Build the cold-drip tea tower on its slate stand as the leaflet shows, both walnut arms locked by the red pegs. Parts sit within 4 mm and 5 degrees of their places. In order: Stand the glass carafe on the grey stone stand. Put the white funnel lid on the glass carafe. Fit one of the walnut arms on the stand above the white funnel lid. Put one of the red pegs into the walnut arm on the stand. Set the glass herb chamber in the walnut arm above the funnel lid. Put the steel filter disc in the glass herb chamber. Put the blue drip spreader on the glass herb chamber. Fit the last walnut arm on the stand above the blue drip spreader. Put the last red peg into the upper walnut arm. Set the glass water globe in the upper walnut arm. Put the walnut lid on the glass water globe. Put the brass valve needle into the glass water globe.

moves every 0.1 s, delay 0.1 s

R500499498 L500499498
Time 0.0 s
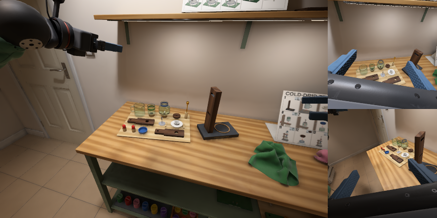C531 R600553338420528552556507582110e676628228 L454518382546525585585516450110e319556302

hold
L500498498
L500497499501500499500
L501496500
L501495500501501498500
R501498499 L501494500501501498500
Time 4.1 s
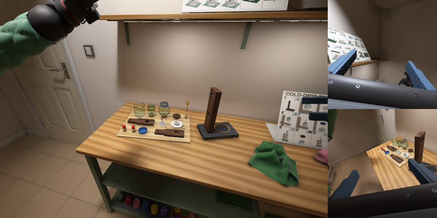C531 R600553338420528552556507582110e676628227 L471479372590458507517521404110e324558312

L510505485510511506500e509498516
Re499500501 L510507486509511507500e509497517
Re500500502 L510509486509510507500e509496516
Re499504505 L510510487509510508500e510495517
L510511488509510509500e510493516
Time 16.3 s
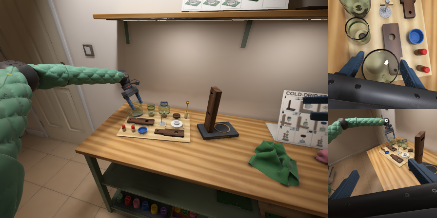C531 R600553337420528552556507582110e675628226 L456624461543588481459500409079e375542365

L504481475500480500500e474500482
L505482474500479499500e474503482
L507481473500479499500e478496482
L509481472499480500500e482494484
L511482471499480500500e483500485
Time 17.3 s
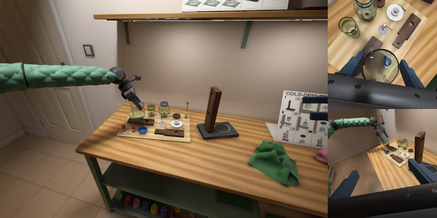C531 R600553337420528552556507582110e675627227 L466608435544588515531501405079e349537344

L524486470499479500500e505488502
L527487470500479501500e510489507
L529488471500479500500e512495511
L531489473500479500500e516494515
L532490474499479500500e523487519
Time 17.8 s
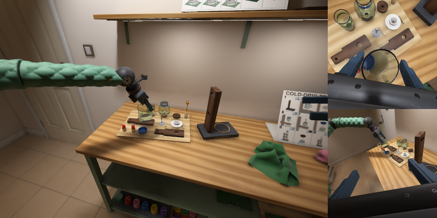C531 R600553338420528552556507582110e675628227 L479602421536588530563500423079e349534343

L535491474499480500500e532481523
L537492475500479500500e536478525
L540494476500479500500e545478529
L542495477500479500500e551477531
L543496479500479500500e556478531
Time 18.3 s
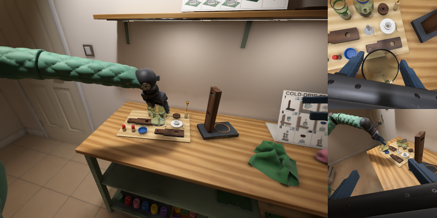C531 R600553338420528552556507582110e675628227 L498599409523588541587500451079e363525353

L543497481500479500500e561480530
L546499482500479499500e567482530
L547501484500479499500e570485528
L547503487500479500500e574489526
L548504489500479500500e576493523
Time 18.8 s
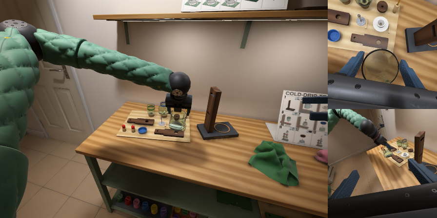C531 R600553337420528552556507582110e675628227 L521599400507588547599500486079e393514367

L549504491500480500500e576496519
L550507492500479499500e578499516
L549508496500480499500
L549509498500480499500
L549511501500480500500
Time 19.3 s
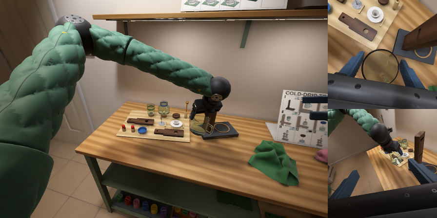C531 R600553337420528552556507582110e674627227 L547603397490588546598500522079e430510375

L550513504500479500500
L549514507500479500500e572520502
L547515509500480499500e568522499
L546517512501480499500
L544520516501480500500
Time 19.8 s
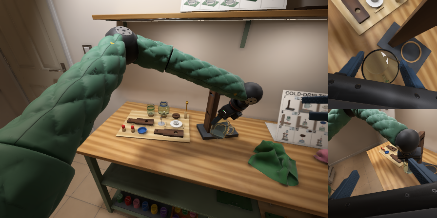C531 R599554337420528552556507582110e674627227 L574613401472588538581500559079e470520377

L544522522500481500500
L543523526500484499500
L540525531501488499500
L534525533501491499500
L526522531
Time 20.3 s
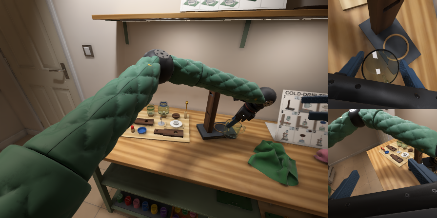C531 R599554337420528552556507582110e674627227 L594624412463588529563500577079e492534373

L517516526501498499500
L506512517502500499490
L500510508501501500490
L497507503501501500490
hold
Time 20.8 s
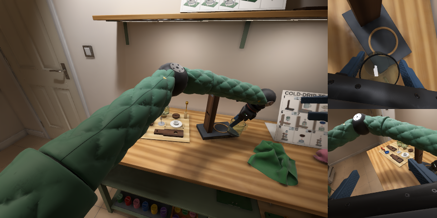C531 R599554338420528552556507582110e674627228 L601629421463588528560500580076e505544370

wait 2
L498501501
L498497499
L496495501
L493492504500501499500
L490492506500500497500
